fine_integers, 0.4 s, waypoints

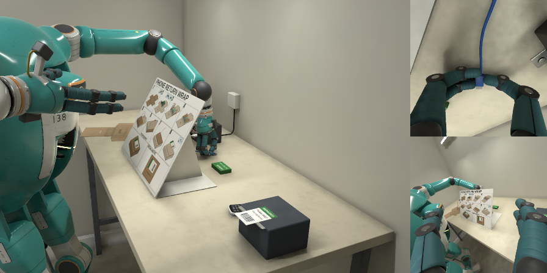R 364 -309 360, 26 96 -9, 92 -28 -27, 126, tips 0 -75 146, 12 74 147, -12 74 147. L 520 298 1, 14 -3 -99, 35 94 2, 7, tips 0 16 129, 12 -5 130, -12 -12 130. Base. Camera 681 -941 497, -14 94 -32, 99 15 1
36413,-30879,36042,-15712,-8855,-11555,12610,0,-7490,14558,1151,7364,14674,-1152,7364,14674,51974,29763,78,5408,29467,-48,684,0,1591,12934,1152,-451,12995,-1151,-1154,13022,0,0,0

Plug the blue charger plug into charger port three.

36462,-30885,36088,-15697,-8882,-11593,12610,0,-7487,14560,1152,7360,14675,-1152,7360,14675,51974,29763,878,5539,29483,-103,0,0,859,12601,1152,52,12815,-1151,-714,12789,16,11,-7
